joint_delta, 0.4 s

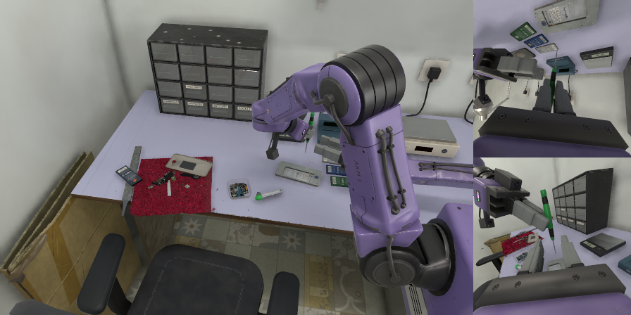R joints 77 -4 84 79 -40 21 108, 483 325 144, 37 93 0, 93 -37 0, 36. L joints 170 17 -34 117 76 -59 -105, 490 373 180, 60 -51 -62, 65 76 0, 12. Torso joints 597. Camera -282 448 756, 73 12 -67, 16 -99 0

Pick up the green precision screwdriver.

R472410536363479436522500 L500500500500500500500488
